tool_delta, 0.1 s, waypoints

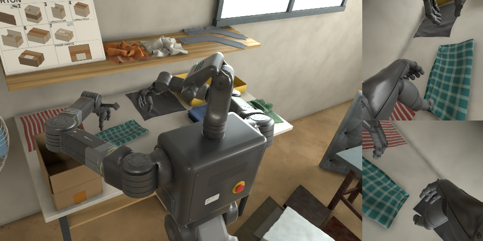R -94 891 1280, 0 100 0, -74 0 68, 44, tips 15 17 124, 21 76 125, 4 76 125, -13 77 122, -27 79 109. L -274 914 1155, 0 100 0, -10 0 -99, 66, tips 15 -6 124, 21 -87 125, 4 -87 125, -13 -87 121, -27 -89 109. Base. Camera 1805, 6 60 80, 99 -10 0

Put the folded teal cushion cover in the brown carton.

R488482495500500500501t500500501i500500500m500500500l500499500 L518493502500500524501t500500500i500500500m500500500r500500500l500500500 B500500500
